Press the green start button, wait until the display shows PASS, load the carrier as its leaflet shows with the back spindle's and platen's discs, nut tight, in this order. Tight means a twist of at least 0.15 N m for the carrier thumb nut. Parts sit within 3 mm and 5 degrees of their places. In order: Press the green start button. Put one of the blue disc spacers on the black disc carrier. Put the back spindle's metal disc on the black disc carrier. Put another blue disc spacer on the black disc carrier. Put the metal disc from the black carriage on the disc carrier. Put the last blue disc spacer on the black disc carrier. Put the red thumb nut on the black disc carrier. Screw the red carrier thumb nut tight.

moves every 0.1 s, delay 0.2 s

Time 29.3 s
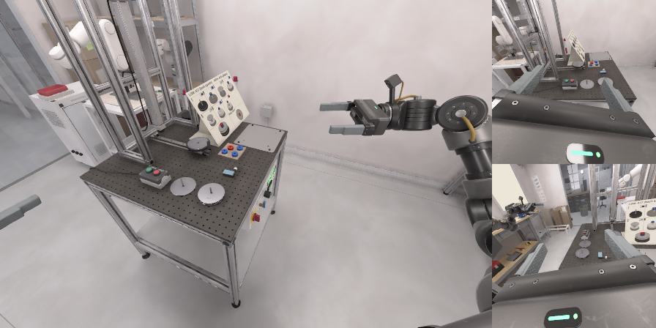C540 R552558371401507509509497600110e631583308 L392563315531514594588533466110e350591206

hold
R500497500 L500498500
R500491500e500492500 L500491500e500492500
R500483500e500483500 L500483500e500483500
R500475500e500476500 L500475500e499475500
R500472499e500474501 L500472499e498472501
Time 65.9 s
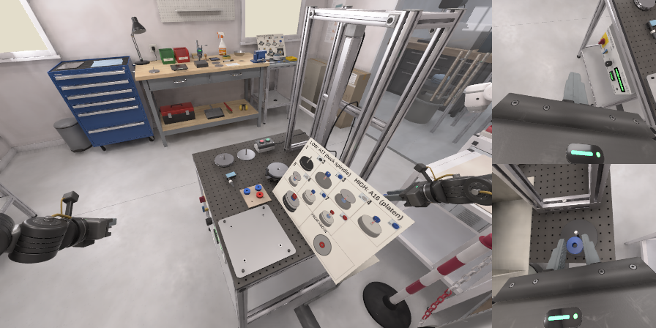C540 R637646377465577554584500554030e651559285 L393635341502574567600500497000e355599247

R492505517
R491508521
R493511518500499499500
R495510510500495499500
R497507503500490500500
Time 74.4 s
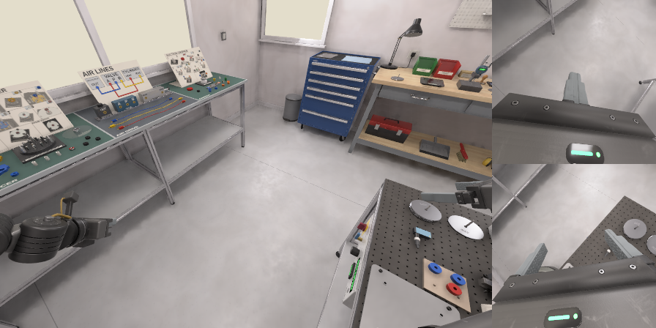C540 R626593336480573565596500529110e656562236 L393635341502574567600500497000e355599247

R516508511500507500500
R531515520500513500500
R543520526501519500500
R551524530501523500500e501501515
R554526530501525500500e502501517
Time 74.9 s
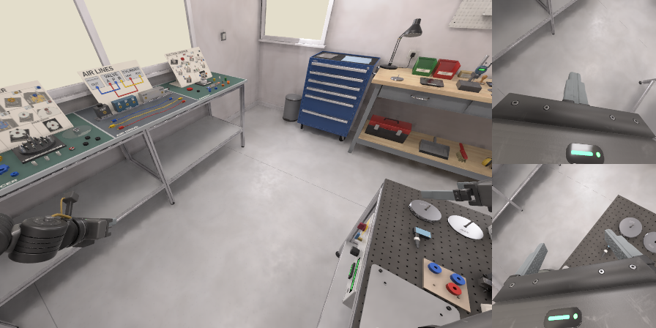C540 R631596340486573567598500521110e656562238 L393635341502574567600500497000e355599248

R555527528501525499500e502500519
R556529524501526499500e501498522
R555527521501526499500e501498522
R554529516501525499500
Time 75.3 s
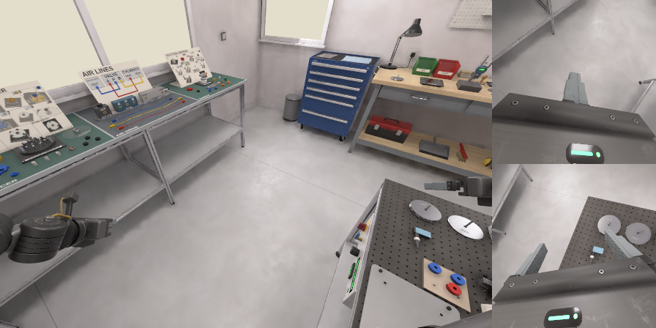C540 R652606352507573568599501489110e657561244 L393634341502574567600500497000e355599248

R554529512501525499500
R553531506501525499500
R552532500501525499500
R552534494501525499500
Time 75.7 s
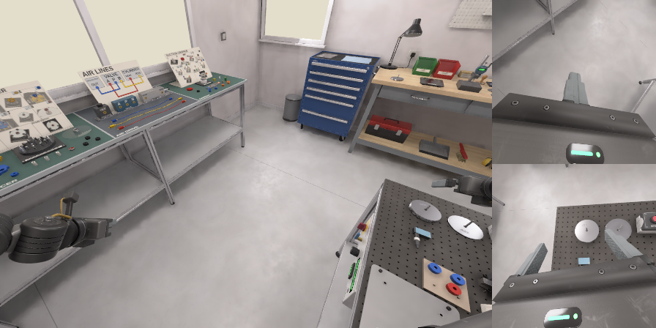C540 R673617359530572563590500457110e657560253 L393635341502574567600500497000e355599247

R553537490501526499500
R552539490501525499500
R549539493500523499500
R544538496500519499500
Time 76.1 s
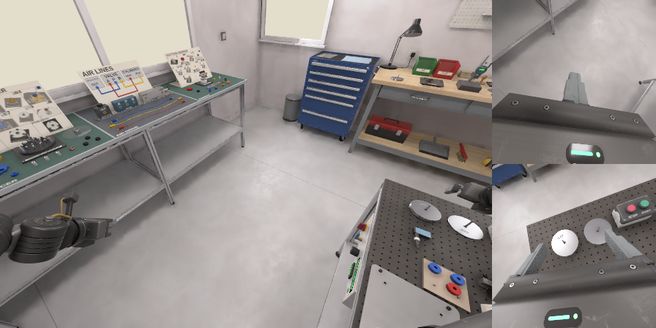C540 R693631357549571550571500430110e656558264 L393635341502574567600500497000e355599247

R534534500500515499500e484509548
R524530501500510499500e484516539
R515522502500506500500
R508514501500503500500
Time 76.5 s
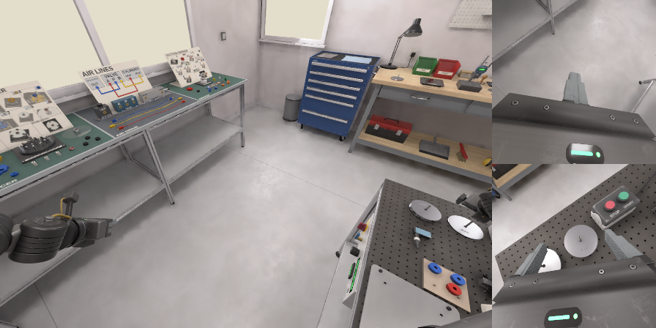C540 R711645355561571535550500414110e652559282 L393634341502574567600500497000e355599247

R503506502
R500502501500501500500
hold
hold
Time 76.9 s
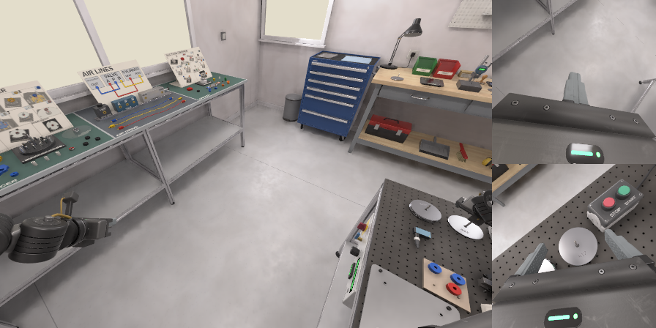C540 R715652356563571532545500411110e648563290 L393634341502574567600500497000e355599247

hold
R505511502
R508523504
R508534504
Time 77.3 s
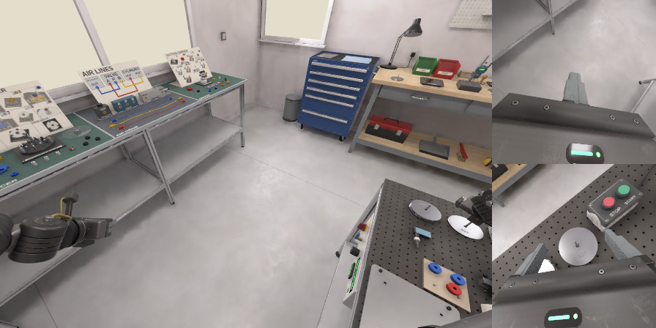C540 R715652356563571532545500411110e648564291 L393635341502574567600500497000e355599247

R506536503
R503527501
R501515500
R500505499
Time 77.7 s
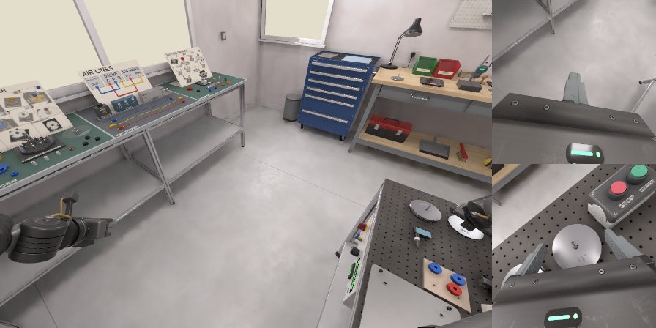C540 R718665358563571532545500411110e642574298 L393635341502574567600500497000e355599247

R499503500
hold
hold
hold
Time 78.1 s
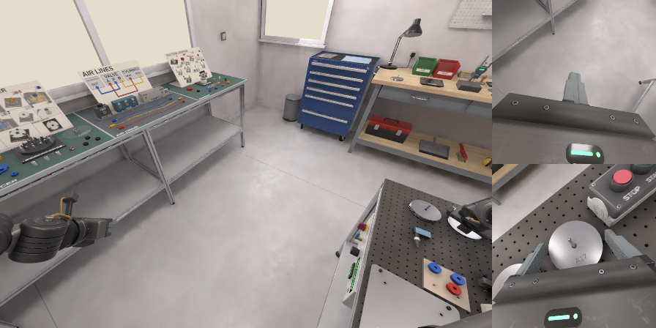C540 R718667358563571532545500411110e639580300 L393635341502574567600500497000e355599248

R500499500500500500478
hold
hold
hold
hold
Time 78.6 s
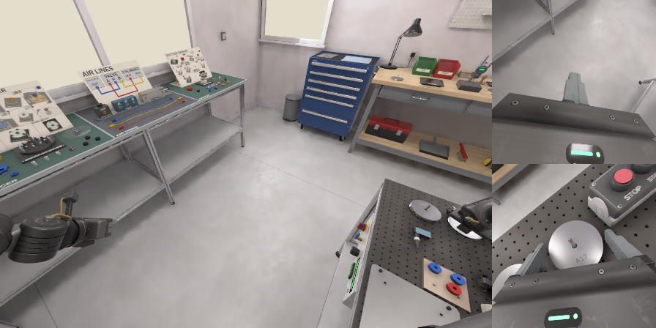C540 R718667358563571532545500411104e639580300 L393635341502574567600500497000e355599248

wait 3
R500496500
R500490500
R500479499
R500470499
